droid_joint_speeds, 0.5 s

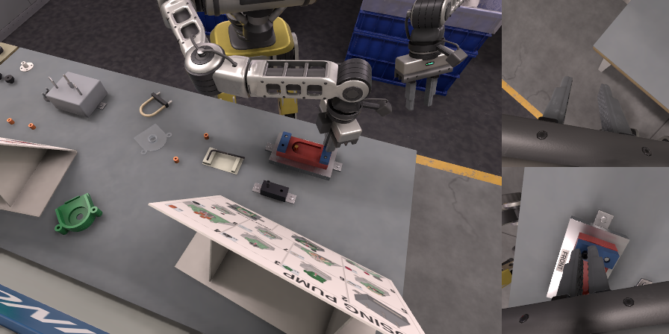R joints 88 -9 -80 61 -96 98 -25, 459 105 68, -1 0 -100, 100 8 -1, 8. L joints 68 81 -56 130 -108 92 44, 395 345 102, 40 14 -90, 0 -99 -16, 34. Torso joints 290. Base. Camera 838 -137 673, -50 6 -86, 16 99 -2

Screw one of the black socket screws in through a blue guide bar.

[-0.03, 0.02, 0.04, 0.05, -0.05, 0.00, 2.25, 1.00, 0.00, 0.00, 0.00, 0.00, 0.00, 0.00, 0.00, 0.69, 0.000, 0.000, 0.000, 0.000]
